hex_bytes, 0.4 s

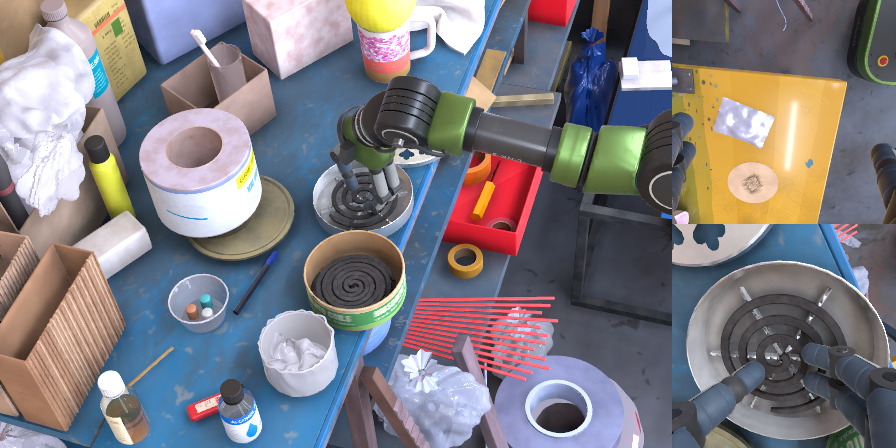R -94 1224 1090, -12 99 5, 70 12 -70, 28, tips 0 -23 146, 12 22 147, -12 22 147. L 28 1584 554, 0 100 0, 94 0 -34, 126, tips 0 75 145, 12 -74 147, -12 -74 147. Camera 2527, -8 76 64, 99 11 0

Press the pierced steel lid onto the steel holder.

8817D16B47DD7DD8787DC8006F47FE80090780080090A7FD800800800800800800000800800800800800800800800800
